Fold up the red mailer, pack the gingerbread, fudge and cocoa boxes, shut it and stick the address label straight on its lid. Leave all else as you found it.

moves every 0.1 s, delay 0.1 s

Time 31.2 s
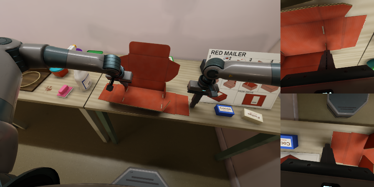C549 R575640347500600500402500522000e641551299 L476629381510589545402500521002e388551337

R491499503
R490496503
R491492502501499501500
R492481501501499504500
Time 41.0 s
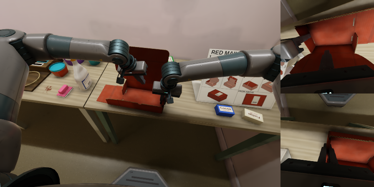C549 R532635351505598520402501520008e610549324 L507613369538588530409530528000e395546341

L562504489478506487500
L560504490479506487500e537525512
L554503491481506488500e536525510
L545503492485505490500
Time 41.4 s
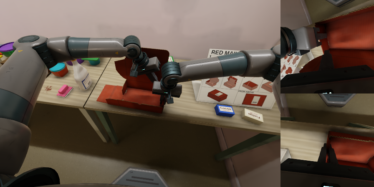C549 R532635351505598520402501521008e610549324 L524614367550587508415546525000e407553345

L529501495490503493500
hold
L505499498
hold
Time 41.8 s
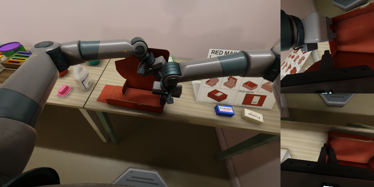C549 R532636350505598520402501521008e610550324 L536616365557582493421557522000e415559347

hold
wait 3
L498500499
hold
hold
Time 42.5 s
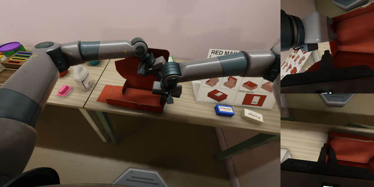C549 R532636351505598520402501521008e610550324 L536616365557582493421557521000e415559347

hold
hold
R500500499 L500509499
L501518499
L501523499
